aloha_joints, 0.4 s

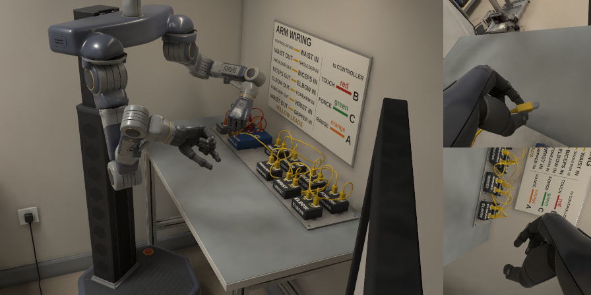R joints 26 19 11 122 62 -104 -110, 454 -243 1053, 85 -1 -53, 1 100 0, 19, tips 15 23 125, 16 71 125, 6 43 74, -10 40 66, -21 39 60. L joints 96 62 -97 109 98 -89 -69, 281 268 905, -14 -1 -99, -5 100 0, 3, tips 16 -33 124, 17 -57 126, 7 -45 63, -10 -43 56, -22 -42 51. Torso joints 602. Base. Camera 957 -1256 1637, -38 82 -43, 90 44 3
[1.676, 1.075, -1.688, 1.911, 1.714, -1.546, -1.210, 0.03, 0.016, -0.033, 0.124, 0.017, -0.057, 0.126, 0.007, -0.045, 0.063, -0.010, -0.043, 0.056, -0.022, -0.042, 0.051, 0.457, 0.329, 0.186, 2.122, 1.085, -1.812, -1.925, 0.20, 0.015, 0.023, 0.125, 0.016, 0.071, 0.125, 0.006, 0.043, 0.074, -0.010, 0.040, 0.066, -0.021, 0.039, 0.060, 0.602, 0.000, 0.000, 0.000]

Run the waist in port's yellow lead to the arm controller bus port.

[1.676, 1.073, -1.690, 1.910, 1.712, -1.545, -1.210, 0.00, 0.017, -0.042, 0.121, 0.018, -0.047, 0.122, 0.007, -0.045, 0.063, -0.011, -0.043, 0.055, -0.021, -0.041, 0.051, 0.456, 0.330, 0.184, 2.120, 1.083, -1.811, -1.925, 0.20, 0.016, 0.023, 0.124, 0.015, 0.071, 0.125, 0.006, 0.044, 0.074, -0.010, 0.040, 0.066, -0.021, 0.039, 0.060, 0.602, 0.027, -0.037, 0.176]
